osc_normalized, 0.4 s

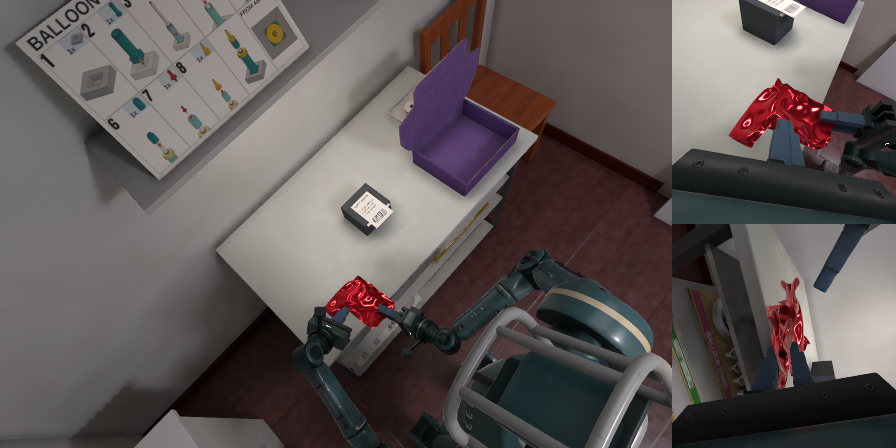R 448 -32 15, 94 20 -26, 27 0 96, 18. L 513 51 77, 23 -71 -67, -95 -30 0, 0. Base. Camera 162 118 1247, 43 -19 -88, -71 -67 -20

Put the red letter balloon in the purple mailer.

[0.000, 0.000, 0.000, 0.000, 0.000, 0.000, 0.82, 0.000, 0.000, 0.000, 0.000, 0.000, 0.000, 0.99, 0.000, 0.000, 0.000]
